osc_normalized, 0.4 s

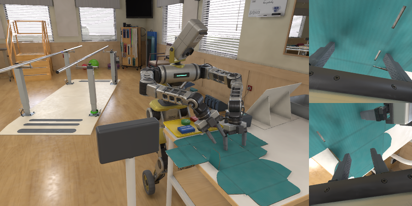R 649 -79 913, 31 48 -82, -3 87 50, 44. L 611 67 816, 21 1 -98, -4 100 0, 110. Base. Camera 1340 -657 1399, -88 33 -35, 35 94 1

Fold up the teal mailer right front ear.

[-0.439, -0.321, -0.021, -0.026, 0.205, 0.108, -0.15, 0.000, 0.000, 0.000, 0.000, 0.000, 0.000, -1.00, 0.000, 0.000, 0.000]
